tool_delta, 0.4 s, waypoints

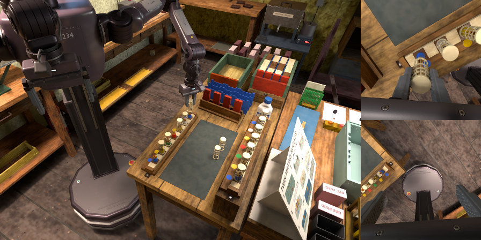R -287 369 465, 0 100 0, -90 0 -43, 110. L 64 736 933, 1 100 0, -90 1 -44, 26. Base. Camera 864, 1 68 74, 100 -2 0

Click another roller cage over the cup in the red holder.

R500499500500500500500 L519526453500500500491 B500500500
